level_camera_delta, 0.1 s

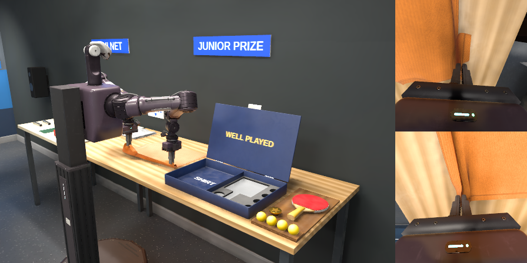R -157 660 1743, -5 100 -5, 68 7 73, 4. L -440 613 1943, -3 100 -4, -69 -5 -72, 4. Base. Camera 1500, 0 27 96, 100 1 0

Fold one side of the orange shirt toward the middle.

R505494505495500504496 L516482517497500503502 B500500500
